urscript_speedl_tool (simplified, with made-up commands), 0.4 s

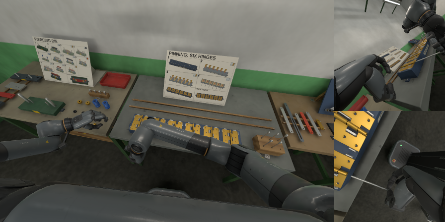R -187 631 211, -79 57 21, 50 81 -31, 0, tips 17 36 107, 25 54 109, 6 45 63, -14 42 57. L -329 581 350, 55 77 32, -67 64 -38, 15, tips 17 -24 108, 26 -68 109, 6 -44 75, -13 -40 67. Base. Head 6 54. Camera 676, 0 81 59, 100 0 0

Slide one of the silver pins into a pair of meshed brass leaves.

right: speedl(in_tool([0.015, -0.002, 0.001, 0.00, 0.00, 0.00]), a=5)
right: rq_move(255)
right: set_thumb([0.000, 0.000, 0.000])
right: set_index([0.000, 0.000, 0.000])
right: set_middle([0.000, 0.000, 0.000])
right: set_ring([0.000, 0.000, 0.000])
left: speedl(in_tool([0.000, 0.000, 0.000, 0.00, 0.00, 0.00]), a=5)
left: rq_move(213)
left: set_thumb([0.000, 0.000, 0.000])
left: set_index([0.000, 0.000, 0.000])
left: set_middle([0.000, 0.000, 0.000])
left: set_ring([0.000, 0.000, 0.000])
set_base([0.000, 0.000, 0.000])
set_head([0.00, 0.00])
